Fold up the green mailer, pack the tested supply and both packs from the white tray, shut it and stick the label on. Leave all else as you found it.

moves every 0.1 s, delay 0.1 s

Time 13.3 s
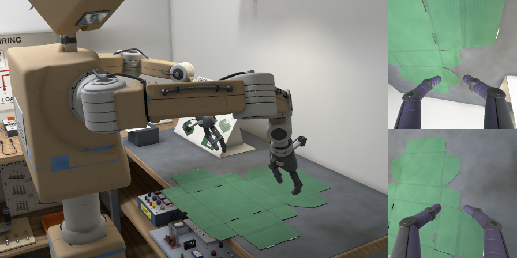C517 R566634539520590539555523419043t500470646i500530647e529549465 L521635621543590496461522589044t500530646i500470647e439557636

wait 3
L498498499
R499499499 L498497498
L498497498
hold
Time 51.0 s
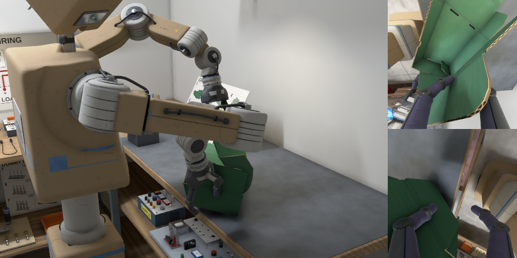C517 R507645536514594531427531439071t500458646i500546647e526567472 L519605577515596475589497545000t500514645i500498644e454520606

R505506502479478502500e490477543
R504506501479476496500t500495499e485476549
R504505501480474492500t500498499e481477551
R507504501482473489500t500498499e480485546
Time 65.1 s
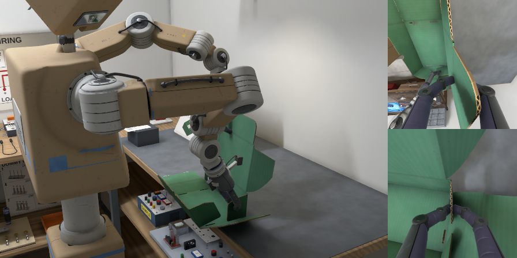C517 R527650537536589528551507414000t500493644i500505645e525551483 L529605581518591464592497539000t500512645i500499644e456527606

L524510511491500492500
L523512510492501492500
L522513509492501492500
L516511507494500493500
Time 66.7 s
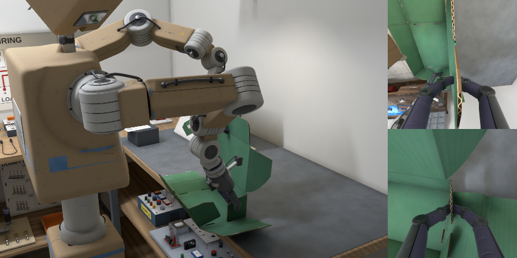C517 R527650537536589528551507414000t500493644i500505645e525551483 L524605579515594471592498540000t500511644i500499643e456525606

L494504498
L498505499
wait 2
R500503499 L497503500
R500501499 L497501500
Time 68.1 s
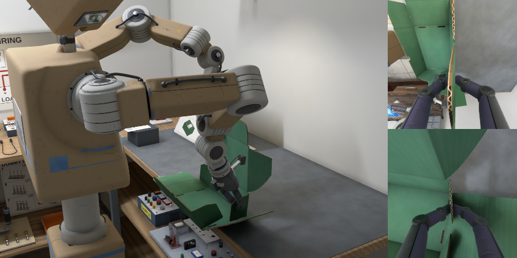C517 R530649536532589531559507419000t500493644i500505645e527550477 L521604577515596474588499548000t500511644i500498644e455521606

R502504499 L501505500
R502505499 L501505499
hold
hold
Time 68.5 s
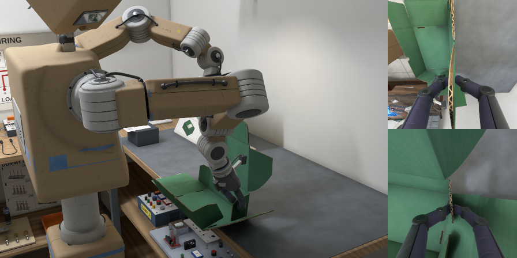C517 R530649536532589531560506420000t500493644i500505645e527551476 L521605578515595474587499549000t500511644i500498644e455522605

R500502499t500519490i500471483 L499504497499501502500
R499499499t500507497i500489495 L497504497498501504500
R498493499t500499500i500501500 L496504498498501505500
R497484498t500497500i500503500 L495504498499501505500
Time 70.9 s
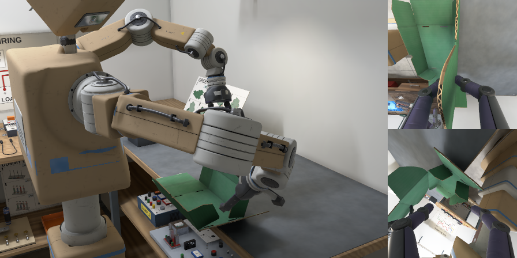C517 R524622501467556576438548438075t500454646i500545646e512554408 L521606578509595471588507547000t500511644i500498644e456524604

R499522490501503516500
R497533497500501508500
R496537503
R495537506
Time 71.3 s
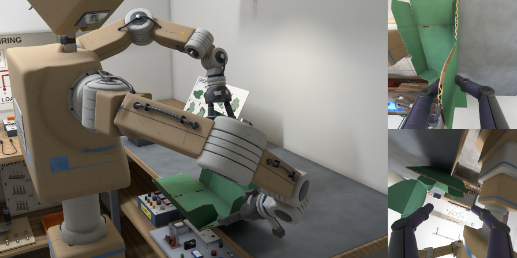C517 R524631496458546578425531442075t500454646i500545646e515559412 L521606578509595471588507547000t500511644i500498644e456524604

R493523510
R491508514498501499500
R490494517494501497500
R489484519490501495500
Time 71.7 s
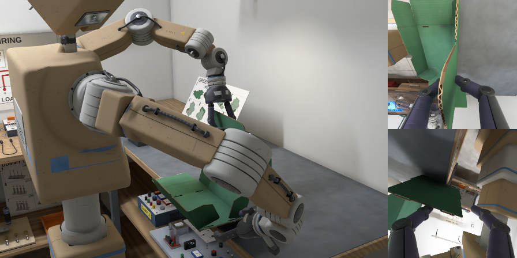C517 R521642501458547577425529441075t500454646i500545646e518564418 L521606578509595471588507547000t500511644i500498644e456524604

R489479519487500493500
R488479520486499492500
R488481521485500492500
R487482522484500492500
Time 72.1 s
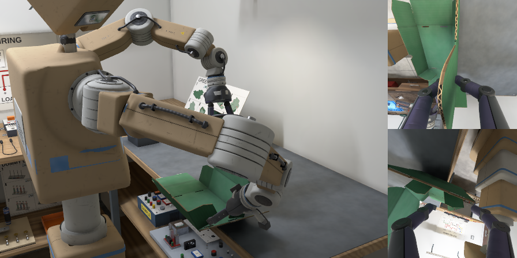C517 R517636508463562569427526437075t500454646i500545646e519558418 L521606578509595471588507547000t500511644i500498644e456524604

R487485523484499492500
R487488523486499492500
R489490519489500494500e514482534
R492493512492500496500
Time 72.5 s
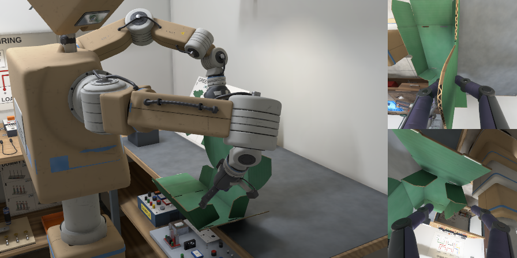C517 R512630517472580553430520431075t500454646i500545646e525551430 L521606578509595471588507547000t500511644i500498644e456524604

R495496506495500497500
hold
hold
hold
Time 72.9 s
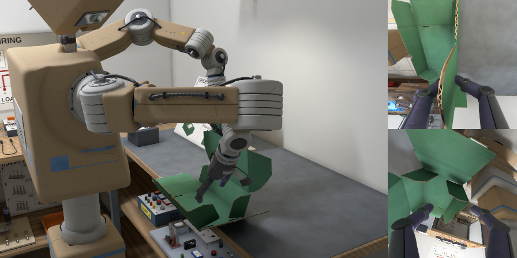C517 R510629520476585546431518430075t500454646i500545646e527547437 L521606578509595471588507547000t500511644i500498644e456524604

hold
hold
R498499501
hold
R499499501
R499499501
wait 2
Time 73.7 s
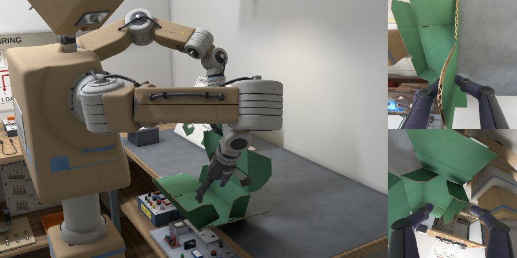C517 R511629520476585546431518430075t500454646i500545646e528547437 L521606578509595471588507547000t500511644i500498644e456524604

R500499502500496496500t500512500i500488500
R501499504500492490500
R503499507500488484500t500511500i500488500
R505499509500484480500t500512500i500488500
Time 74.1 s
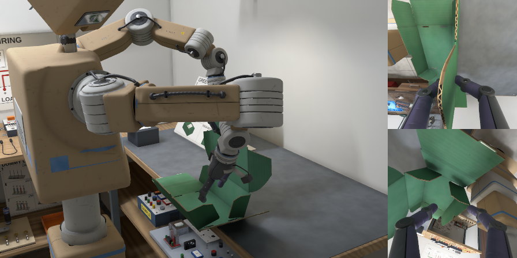C517 R511629521480587545439524425056t500464646i500536646e528546439 L521606578509595471588507547000t500511644i500498644e456524604

R506500511499481477500t500512500i500488500
R507500511498481477500t500511500i500488500
R507500510496481478500t500508498i500489498
R506500510495481478500t500503500i500496500
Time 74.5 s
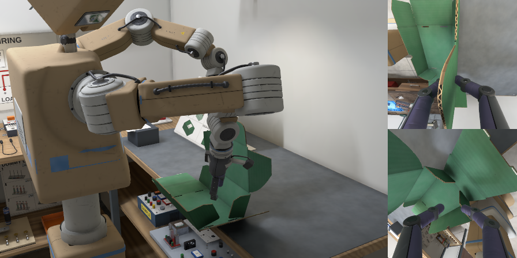C517 R515630526498592540473538412030t500477646i500524647e529543449 L521606578509595471588507547000t500511644i500498644e456524604

R506500510494480478500t500509497i500489496
R506500510493480478500t500516494i500479492
R506500510491480479500t500498500i500502501e494488541
R506500510490480480500
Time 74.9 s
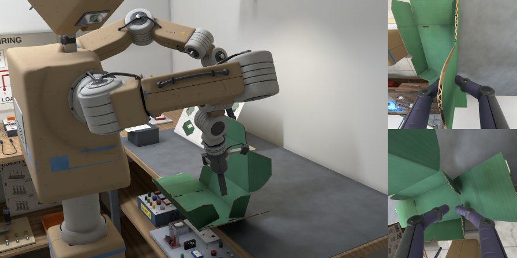C517 R519631530517592534513532406003t500489642i500509642e529539462 L521606578509595471588507547000t500511644i500498644e456524604

R506501510489482481500t500489504i500513505
R506503510489483483500
R507509510492488488500
R508516508496494493500
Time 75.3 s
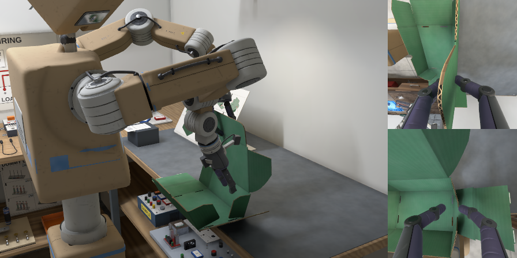C517 R523633535534590526545509411025t500478646i500520646e524536482 L521606578509595471588507547000t500511644i500498644e456524604

R506520506
R504519504500499499500
R501518502
R499516501
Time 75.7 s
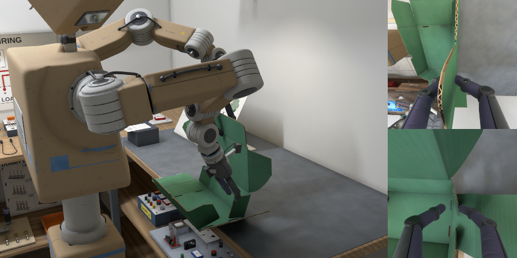C517 R526641537536590526548506412025t500478646i500520646e523542484 L521606578509595471588507547000t500511644i500498644e456524604

R498512500
R499507499
R499503499
hold
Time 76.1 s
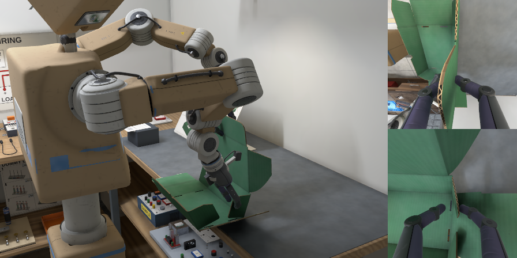C517 R526646537536590526548506412025t500478646i500520646e524547485 L521606578509595471588507547000t500511644i500498644e456524604

hold
Rt500505500i500495500
hold
Rt500505500
Rt500505500i500495500
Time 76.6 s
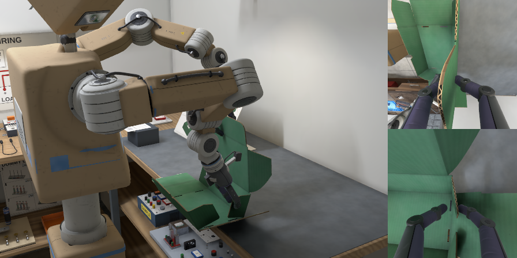C517 R526646537536590526548507412018t500483646i500517647e524547485 L521606578509595471588507547000t500511644i500498644e456524604

Rt500505500i500495500
Rt500505500i500495500
Rt500505500i500495500
Rt500505500i500495500
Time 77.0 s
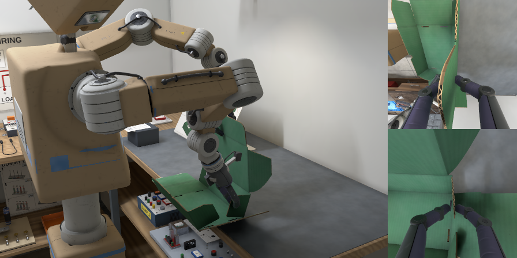C517 R526646537536590526548507412007t500488646i500512647e524547485 L521606578509595471588507547000t500511644i500498644e456524604

Rt500505500i500495500
Rt500505500i500494500
Rt500505498i500492497
Rt500514492i500477487
Rt500523484i500465475
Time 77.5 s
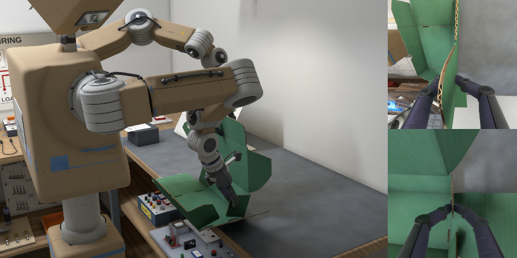C517 R526646537536590526548507412000t500493646i500508647e524547485 L521606578509595471588507547000t500511644i500498644e456524604

Rt500526483i500462472
Rt500526483
Rt500526484
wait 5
L498500501
L499500501499500500500
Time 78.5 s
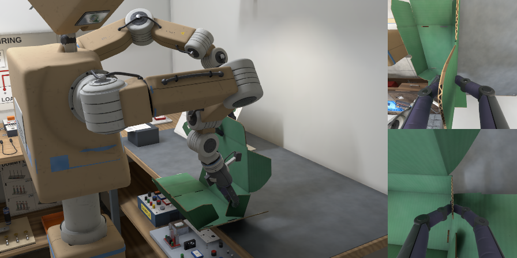C517 R526646537536590526548507412000t500494645i500507646e524547485 L521606578509595471588507547000t500511644i500498644e456524604

R499500502 L501499501
R499501504500499500500 L501498501499500499500
R499502505 L501498501498500499500
R500503505500498500500 L502499501
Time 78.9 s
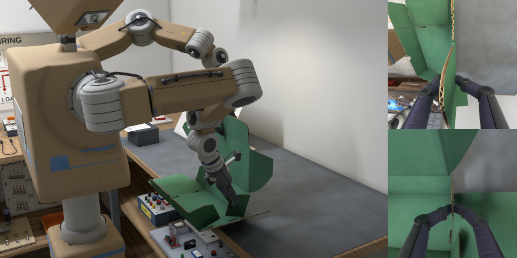C517 R526647538536590526548506413000t500494645i500507646e524547486 L521605578509595469588507547000t500511644i500498644e456524605

R501504505 L502498501499500499500
R500505505500498500500 L502498500499500499500
R498506503 L502499501498499500500
R496507500 L503500502498499500500
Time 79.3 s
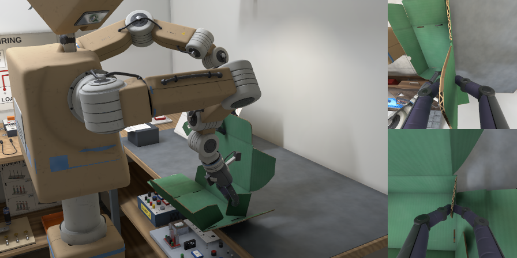C517 R526648540535590527550506414000t500494645i500507645e523548487 L523605579511594467588506547000t500511644i500498644e456525605

R496508500 L504501502498500499500
R497509500 L503501501497500499500
R497509499i500464475 L503501501497500500500
R497509499 L504502501498500500500
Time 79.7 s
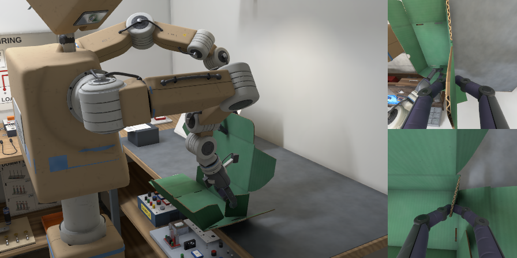C517 R524650540535589527550506414000t500494645i500507645e523550488 L525605580512592463587508548000t500511644i500498644e457528606

R498508499 L502503501
L500503499
L500504499
L499505499
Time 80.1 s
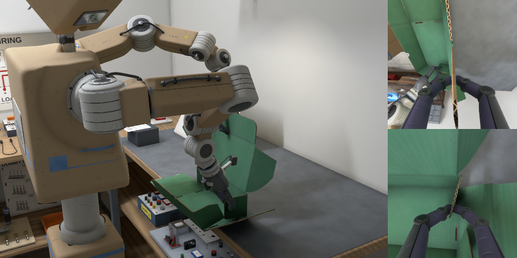C517 R523651540536589527550506414000t500494645i500507645e522551488 L526606581512592462587509548000t500511644i500498644e458529606

L498505498
L498505498
hold
hold
R502501496
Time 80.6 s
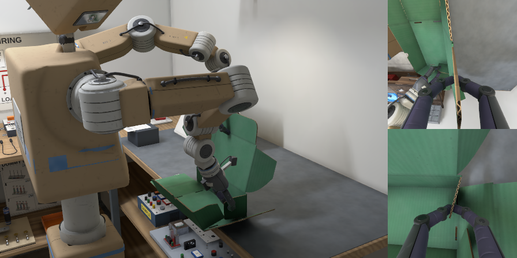C517 R523651540535589527550506414000t500494645i500507645e522551488 L526606581512592462587508548000t500511644i500499644e458529606

R503499493
R502499494
hold
R499501499
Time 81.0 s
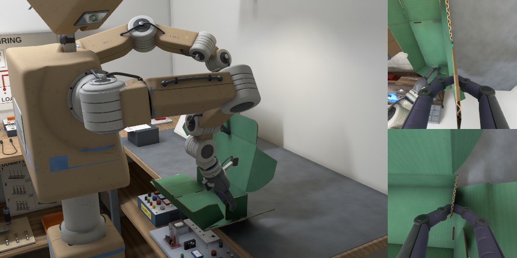C517 R524650538535589527551506414000t500494645i500506645e523550486 L526606581512592462587508548000t500511644i500499643e458529606

hold
R499499499500500500500
hold
hold
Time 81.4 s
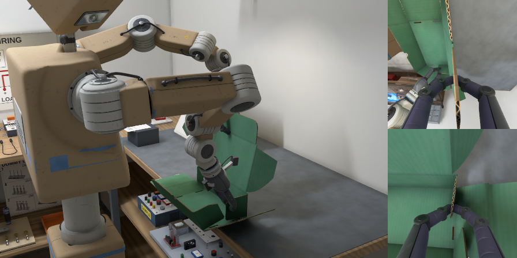C517 R524650538536589528551506414000t500494645i500506645e523550486 L526606581512592462587508548000t500511644i500499643e457529606

hold
R499499499500500500500t500526483i500464476
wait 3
Rt500525484i500466478 Lt500476486i500530479
Rt500512493i500483491 Lt500475485i500529480
Rt500499500i500501500
Rt500497500i500503500
Rt500496500i500505500
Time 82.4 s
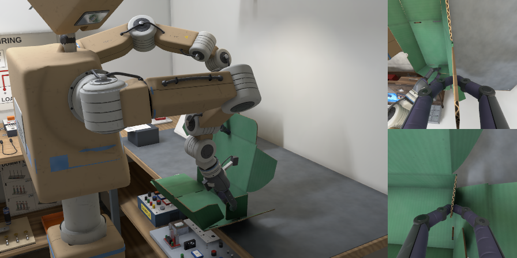C517 R524650538536589528551506414000t500493645i500507645e523550486 L526606581512592462587508548000t500511644i500498644e457529606

Rt500488500i500512500
Rt500475500i500525500
Rt500469501i500533501
Rt500474500i500527501
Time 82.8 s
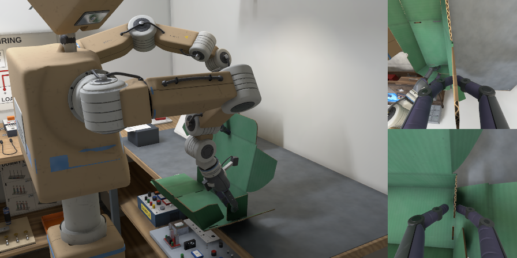C517 R524650538536589528551506414021t500480646i500518646e523550486 L526606581512592462587508548000t500511644i500498643e457529606

Rt500485500
hold
hold
hold
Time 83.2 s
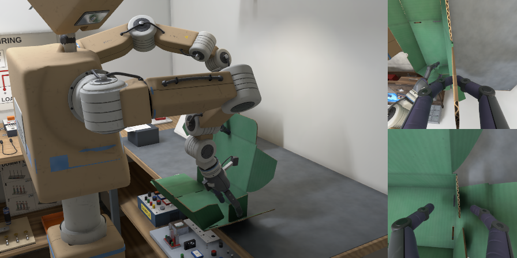C517 R524650538536589528551506414073t500455646i500545647e523550486 L526606581512592462587508548000t500511644i500498643e457529606

R498494499
R497487498500500501500
R496477496
R496467495
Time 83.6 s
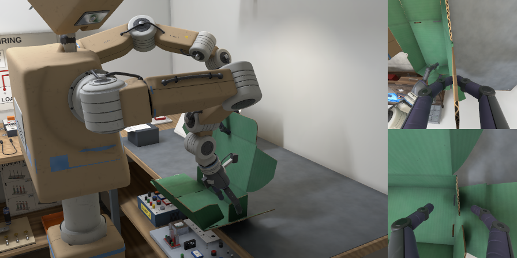C517 R524647538535590528551507414074t500454646i500545647e524548486 L526606581512592462588508548000t500511644i500498643e457529606

R496464493501502502500
R496467490504504504500
R498474484509507509500
R500482477515510515500
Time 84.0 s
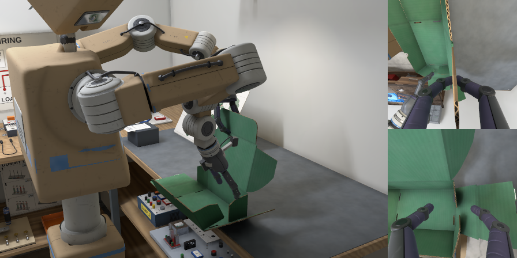C517 R522633534532590531547513413074t500454646i500545647e525538480 L526606581512592462588508548000t500511644i500498643e457529606

R500487473518513520500
R500489471518514522500
R501488472517513523500
R501489472516512524500
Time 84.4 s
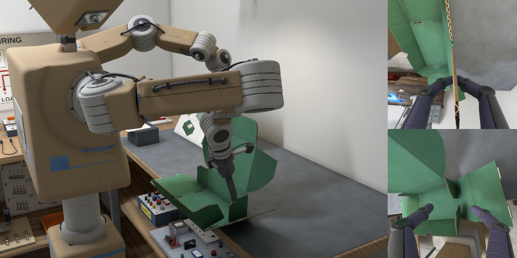C517 R522627523513587548521545413074t500454646i500545647e529541447 L526606581512592462587508548000t500511644i500498643e457529606

R502492472515512525500e476514437
R504496472513512526500e475514449
R505500472512511528500e478514460
R506503472511510529500
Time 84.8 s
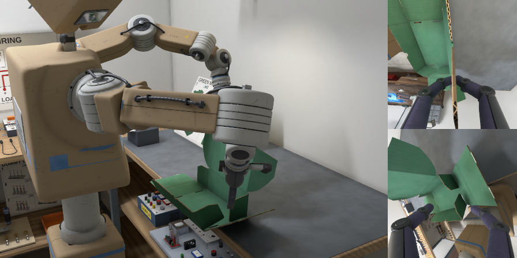C517 R523624511492576564484563424074t500454646i500545647e520547418 L526606581513592462587508548000t500511644i500498643e457529606

R507503473509509528500 Lt500476487i500532477
R507504472508508529500
R506505472507507530500
R505505473505505530500
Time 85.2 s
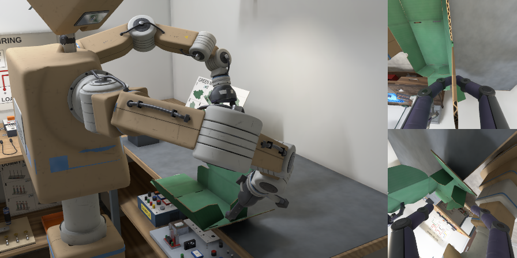C517 R527626499472559576447556436074t500454646i500545647e513553409 L526606581513592462587508548000t500511644i500498643e457529606

R505507476504503528500
R504510479503502525500
R502518486502502517500
R499527495501501508500
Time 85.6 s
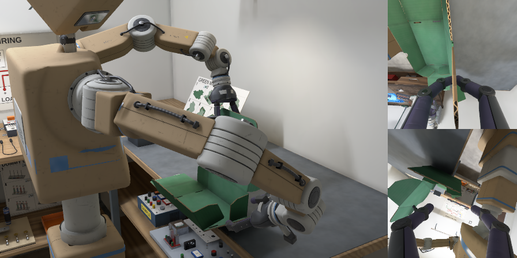C517 R529630489456541580426534442074t500454646i500545647e515558412 L526606581513592462587508548000t500511644i500498643e457529606

R497532500
R497532504
R495526508
R492520513
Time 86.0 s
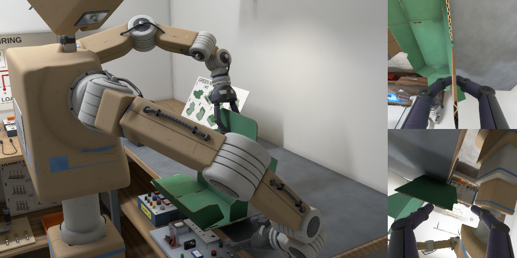C517 R528644489454538580425531442074t500454646i500545647e517568418 L526606581513592462587508548000t500511644i500498643e457529606

R490509516498501499500
R489498517496500498500
R489488518494500496500
R490481517492500495500
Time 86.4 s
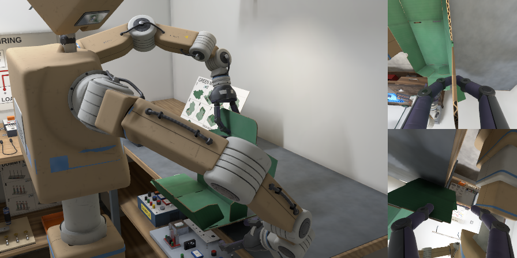C517 R524647496455542579425530441074t500454646i500545647e518571421 L526606581512592462587508548000t500511644i500498643e457529606

R490478517489500494500
R489477517488500493500
R488478518488500493500
R488480520487499493500
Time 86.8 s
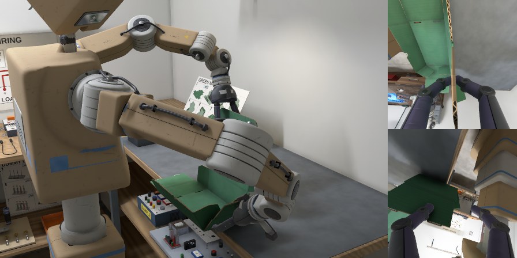C517 R520638503460558571428528437074t500454646i500545647e518561418 L526606581512592462587508548000t500511644i500498643e457529606

R488483520487499493500e511481515
R487484521487500493500
R487486522487500493500t500499500
R486488523487500493500
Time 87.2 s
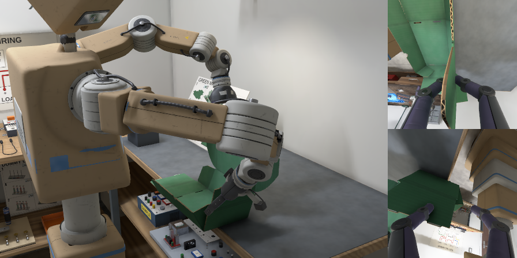C517 R516632512468574558430523432074t500454646i500545647e522553422 L526607581512592462588508548000t500511644i500498644e457529606

R487490521489499494500
R490493517492499495500
R493496510495500497500
hold
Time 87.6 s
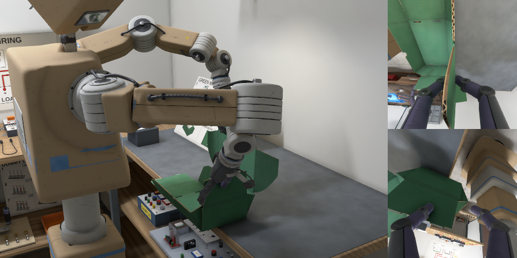C517 R511629519474585547432519429075t500454646i500545647e527548435 L526607581512592462588508548000t500511644i500498644e457529606

R498498501
hold
Rt500499500i500502500
R495501499503500499500t500493500i500507500
R490506498509502498500t500492500
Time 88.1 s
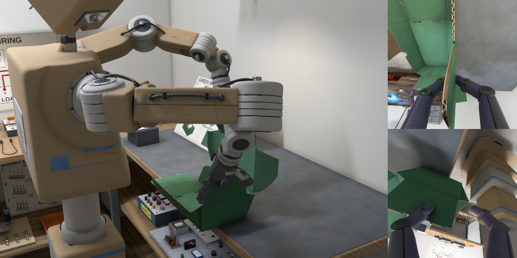C517 R511629520474585546432518429075t500454646i500545647e527547437 L526607581512592462588508548000t500511644i500498644e457529606

R487509497517502499500t500492500
R487510497522501501500t500495500
R488511498524504500500
R487511500523508498500
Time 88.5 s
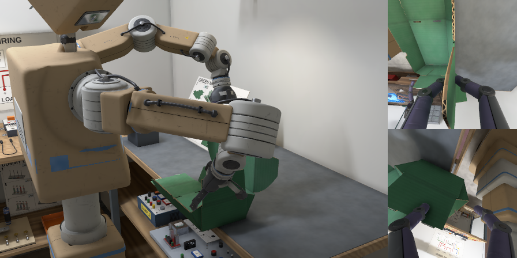C517 R507632519476573564431533436090t500445646i500552647e523556424 L526607581512592462588508548000t500511644i500498644e457529606

R485511501520513495500t500501500
R482510503519517493500t500502500
R484509505517519492500t500503500
R487508506516520493500t500503500e483546506
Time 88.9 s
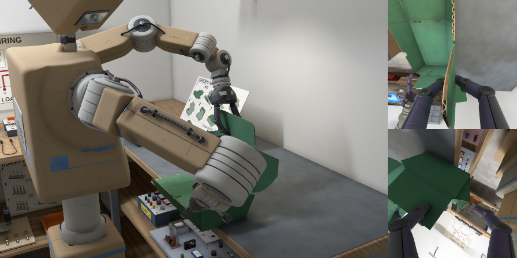C517 R501637520493551586425554462091t500444646i500552647e513570414 L526607581512592462588508548000t500511644i500498644e457529606

R492506507514519494500t500503500e484545512
R498504508510515494500t500503500
R503502510507511495500
R507501511505507495500t500502500
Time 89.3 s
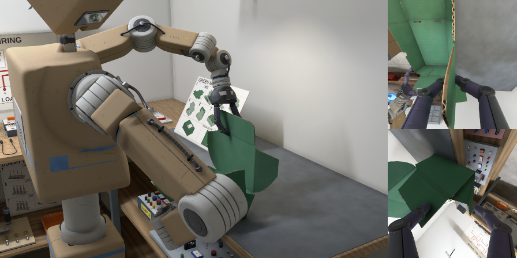C517 R499639523519533592424565493088t500447646i500552647e507587417 L526607581512592462588508548000t500511644i500498644e458529606

R508500510503504495500
R509498510502502495500
R507497509498499494500i500499500
R504496508494497492500
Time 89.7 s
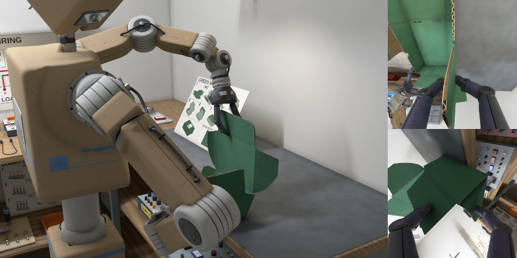C517 R503640527528526592429570502087t500449646i500553647e505593421 L526607581512592462588508548000t500511644i500498644e458529606

R501496508490495492500t500499500
R499496509486494494500
R499496509485495496500
R499497508486496498500i500498500
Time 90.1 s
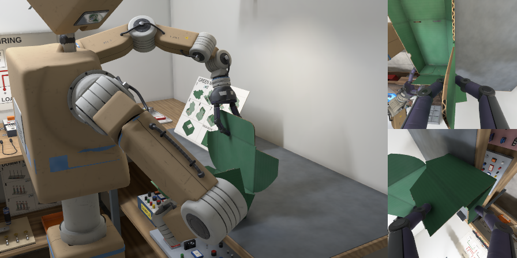C517 R504639530525536590436576487087t500449646i500553646e509590423 L526607581512592462588508548000t500511644i500498644e458530606

R499498505490498499500t500499500
R499499503i500497501
hold
Rt500499501
